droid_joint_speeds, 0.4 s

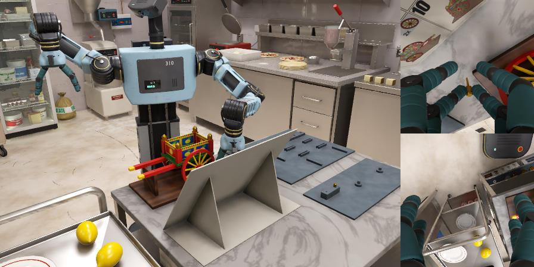R joints 45 132 -20 125 -48 97 104, 263 -395 364, 0 0 -100, 0 100 0, 112, tips 19 -66 131, 19 66 131, -19 66 131, -19 -66 131. L joints 59 25 -54 75 -117 108 -68, 521 160 93, -15 -1 -99, -29 -95 5, 22, tips 19 19 131, 19 -19 131, -19 -8 132, -19 14 134. Torso joints 716. Base. Camera 1523 -227 645, -90 25 -37, 28 96 -2

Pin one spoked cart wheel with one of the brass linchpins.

[0.01, 0.00, -0.01, 0.01, 0.00, -0.01, 0.00, 0.00, 0.000, 0.000, 0.000, 0.000, 0.000, 0.000, 0.000, 0.000, 0.000, 0.000, 0.000, 0.000, 0.25, -0.05, -0.12, -0.08, 0.40, -0.03, 0.76, 0.80, 0.000, 0.000, 0.000, 0.000, 0.000, 0.000, 0.000, 0.000, 0.000, 0.000, 0.000, 0.000, 0.003, 0.000, 0.000, 0.000]
